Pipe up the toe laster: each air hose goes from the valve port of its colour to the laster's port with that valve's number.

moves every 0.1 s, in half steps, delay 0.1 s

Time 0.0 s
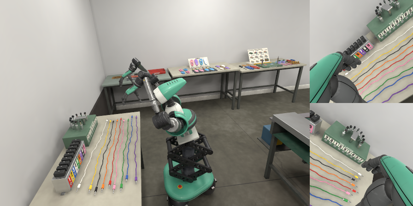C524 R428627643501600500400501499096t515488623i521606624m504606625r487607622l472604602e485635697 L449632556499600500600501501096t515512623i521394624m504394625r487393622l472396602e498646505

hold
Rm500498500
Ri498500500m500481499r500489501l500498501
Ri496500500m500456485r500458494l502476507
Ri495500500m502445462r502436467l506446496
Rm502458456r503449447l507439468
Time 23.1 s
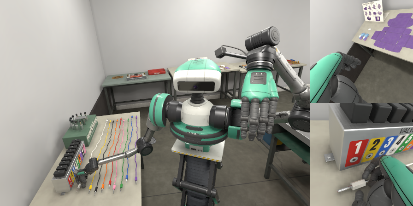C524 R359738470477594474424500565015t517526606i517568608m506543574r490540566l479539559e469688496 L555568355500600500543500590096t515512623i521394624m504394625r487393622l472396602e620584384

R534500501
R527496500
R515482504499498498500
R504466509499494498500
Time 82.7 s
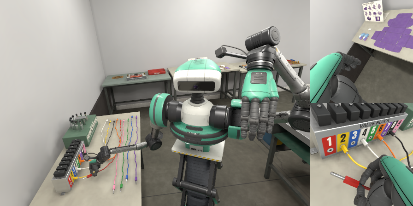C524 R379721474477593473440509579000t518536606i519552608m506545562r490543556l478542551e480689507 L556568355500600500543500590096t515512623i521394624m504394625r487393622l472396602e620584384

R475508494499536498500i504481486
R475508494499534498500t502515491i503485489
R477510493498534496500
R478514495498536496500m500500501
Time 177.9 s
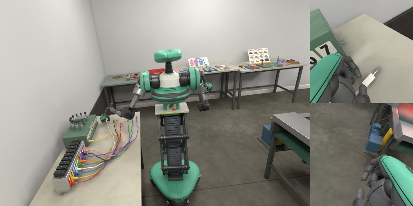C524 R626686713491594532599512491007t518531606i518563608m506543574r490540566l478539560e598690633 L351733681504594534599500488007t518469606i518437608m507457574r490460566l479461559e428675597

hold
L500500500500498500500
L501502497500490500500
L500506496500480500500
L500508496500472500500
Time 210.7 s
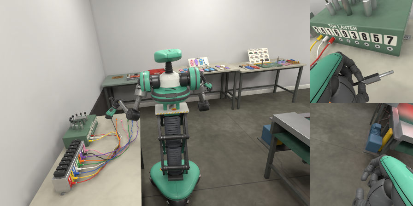C524 R626685713492594532599512491007t518531606i518563608m506543574r490540566l478539560e598690633 L363718667474593526561495579000t518464606i519448608m507455563r490457556l478458551e438683604

L483500475502464499500e497508526
L485504474502464499500t504474481i507526476
L483506475502466499500t503478485i506523480m500500499r500499499l500500499
L483510475502466499500t503482489i505520485m500499497r500499498l500499498
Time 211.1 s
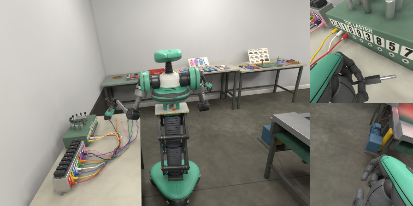C524 R626686713491594532599512491007t518531606i518563608m506543574r490540566l478539560e598690633 L359718661469593520538492592000t518463605i519448608m507455563r490457556l478458551e437685610

L486514476504466498500t502486492i504517488m500499498
L487518477504466498500t502487493i504516489r500499500l501500500
L485522478501466497500m500501501r500500501
L483522479502466499500
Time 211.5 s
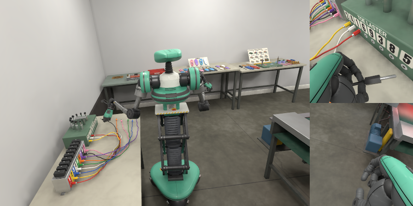C524 R626685713491594532599512491007t518531606i518563608m506543574r490540566l478539560e598690633 L356722656466593514512490599000t517464606i519448609m507454561r490456554l478457550e436686617

L480530481502472499500
L478536482502478499500e484494519
L479532488t502485492i504517488m500500501
L483526493t503482489i505519485
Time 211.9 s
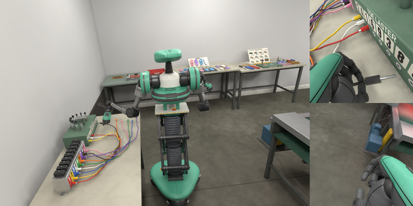C524 R626685713491594532599512492007t518531606i518563608m506543574r490540566l478539560e598690633 L351729651465593509493488599000t517464606i519448609m507455562r490457555l478458550e434685622

L492514497500500500500t503479487i505521483
hold
Lt502484491i504518487m500499499
Lt502486493i504515489
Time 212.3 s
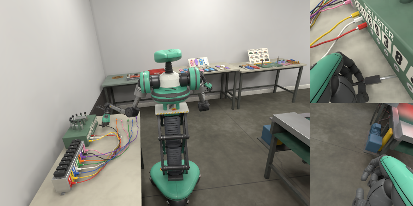C524 R626686713492594532599512491007t518531606i518563608m506543574r490540566l478539560e598690633 L349731651465593509493488599000t518464606i519448609m507455562r490457555l478458550e433685622

L500500500500498500500
L499504498501488497500m500501501
L499508498501478497500
L497506499501476497500
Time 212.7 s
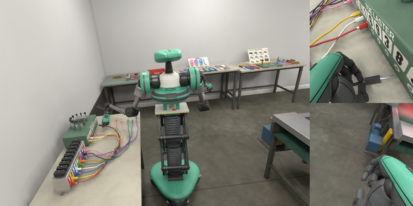C524 R626686713491594532599512491007t518531606i518563608m506543574r490540566l478539560e598690633 L349732651466594507486488598000t517464606i519448609m507455562r490457555l478458550e432684625

L497502499499480498500
L497500499499488498500
hold
hold
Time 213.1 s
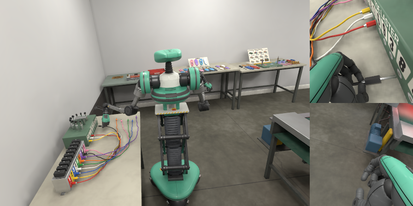C524 R626686713492594532599512491007t518531606i518563608m506543574r490540566l478539560e598690633 L348733650467594503474488596000t517464606i519448609m507455562r490457555l478458550e430683629

hold
L498500496
L494502492
L488500494
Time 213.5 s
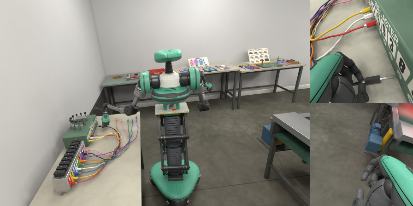C524 R626686713491594532599512491007t518531606i518563608m506543574r490540566l478539560e598690633 L348733649467594503474488596000t517464606i519448609m507455562r490457555l478458550e430683628

L486498498
L487492504
L486488509
L491490509
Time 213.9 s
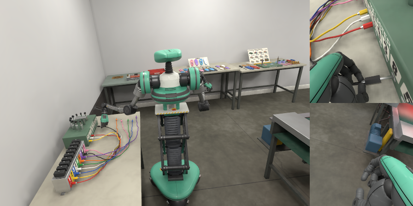C524 R626685713492594532599512491007t518531606i518563608m506543574r490540566l478539560e598690633 L345732650467594503474488596000t517464606i519448609m507455562r490457555l478458550e427682630

hold
hold
hold
L486500498
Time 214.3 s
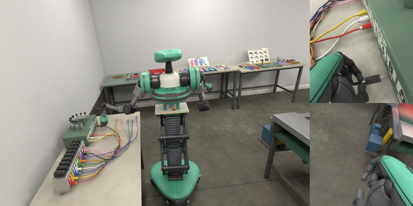C524 R626686713491594532599512491007t518531606i518563608m506543574r490540566l478539560e598690633 L345731651467594503474488596000t517464606i519448609m507455562r490457555l478458550e427681630

L472500498t502483490i504518486
L466496499t503480488i505520484r500500501
L466494499t504478485i506522481
L466494499t505476483i506525478
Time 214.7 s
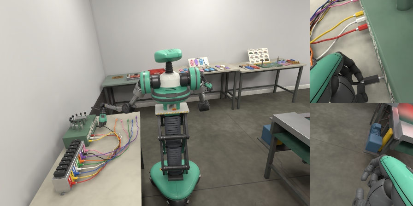C524 R626686713491594532599512491007t518531606i518563608m506543574r490540566l478539560e598690633 L340731650467594503474488596000t515464605i519448609m507455562r490457556l478458550e423679632

L469496499t507474481i507526476
L475496499t507473480i507527475
L480496501
L485496501
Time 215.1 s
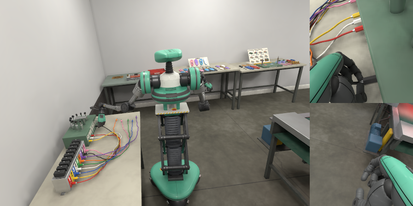C524 R626686713491594532599512491007t518531606i518563608m506543574r490540566l478539560e598690633 L338731650467594503474488596000t514462605i519447608m507455562r490457556l478458550e422677634

L493500499
L500500500
L504500500
hold
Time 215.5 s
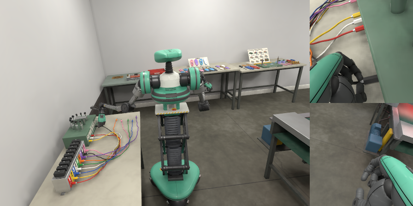C524 R625685713492594532599512492007t518531606i518563608m506543574r490540566l478539560e598690633 L339731650466594503474488596000t515462605i519447608m507455562r490457556l478458550e423678633

L502500499
Lt507476483i507526478
Lt507474481i507527475
Lt506477484i506525479r500500499
Lt505481488i505522483m500499498r499499498l500500499
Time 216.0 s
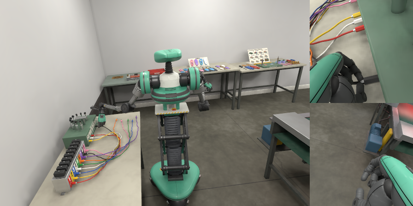C524 R626685713492594532599512491007t518531606i518563608m506543574r490540566l478539560e598690633 L339731650467594503474488596000t515462605i519447608m507455562r490457556l478458550e423678633

Lt505485491i504519487
L503502501
Lt506482489i505521484m500500501r500500501l500500501
L503500501t506478486i506522481
Lt506476484i506524479
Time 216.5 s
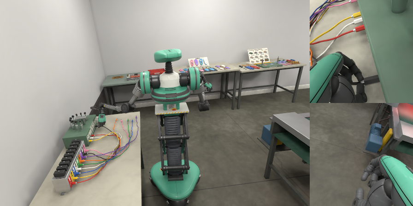C524 R626685713492594532599512492007t518531606i518563608m506543574r490540566l478539560e598690633 L339731650467594503474488596000t515463605i519448608m507454562r490456555l477457550e423678633

Lt507474481i507526476
Lt506476484i506523479m499501502r500501501l501501501
Lt505487493i503511490m499501505r500500503l502503503
Lt503500500i500496498m500502506r501504506l501502505
Lt503505501i499489499m500501507r500503508l501502505
Lt503506502i499489500
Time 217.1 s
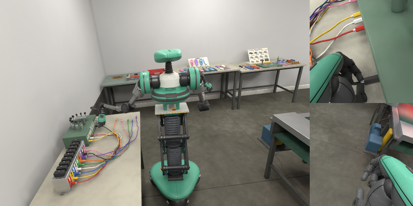C524 R626685713492594532599512491007t518531606i518563608m506543574r490540566l478539560e598690633 L339731650467594503474488596000t516464605i519445607m506456567r490459560l478460554e423678633

Lt502506502i499491501r500500504
Lt500502501i499498501m500500502r500500502l500500502
Li500501500m500500504
L503488501t499499499r500500501l500500502
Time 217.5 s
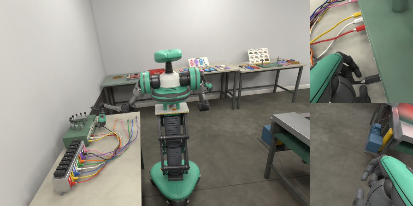C524 R626686713492594532599512491007t518531606i518563608m506543574r490540566l478539560e598690633 L339731650467594503474488596008t518470607i518436608m506457571r490460565l478461557e423678633

L508470503
L513456505500510500500l501500501e507506477
L518450509498526501500
L524456513499542503500
